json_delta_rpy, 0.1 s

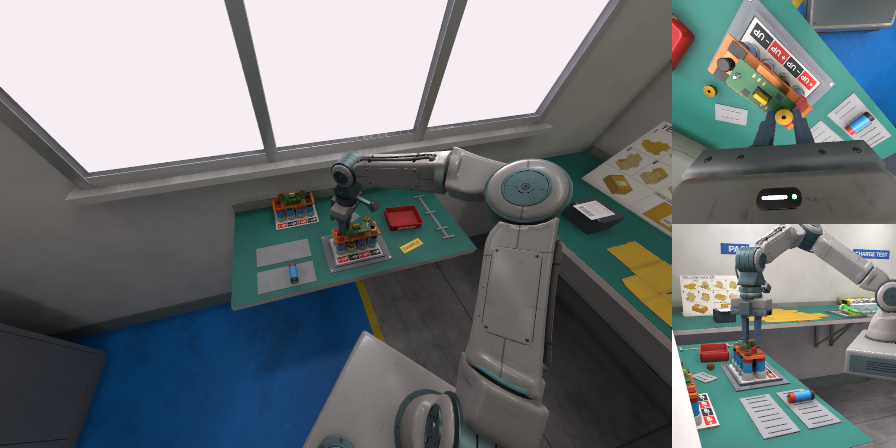R 404 419 124, -1 1 -100, -100 -5 0, 25. Base. Head 32 50. Camera -11 192 694, 55 34 -76, 53 -85 0

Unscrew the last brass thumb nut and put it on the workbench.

{"arm": {"rotation": {"roll": 0.2, "pitch": 0.1, "yaw": 11.9}, "grip": 0.17}}
